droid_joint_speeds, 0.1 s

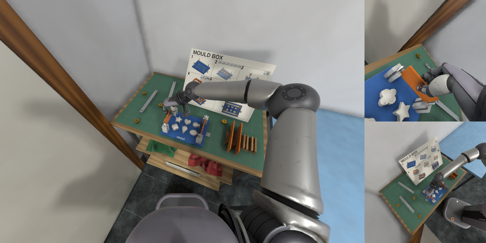R joints 112 24 55 91 -42 -27 -37, 520 65 868, 3 9 -100, 29 95 9, 1, tips 13 32 105, 20 46 105, 5 45 105, -8 36 47. Torso joints 688. Base. Head 0 54. Camera 124 -1 1350, 58 0 -81, 0 -100 0

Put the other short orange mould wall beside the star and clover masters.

[-0.25, 0.00, 0.02, -0.11, 0.04, 0.10, -0.08, 0.99, 0.000, 0.000, 0.000, 0.000, 0.000, 0.000, 0.000, 0.000, 0.000, 0.000, 0.000, 0.000, 0.000, 0.000, 0.000, 0.00, 0.00, 0.00]
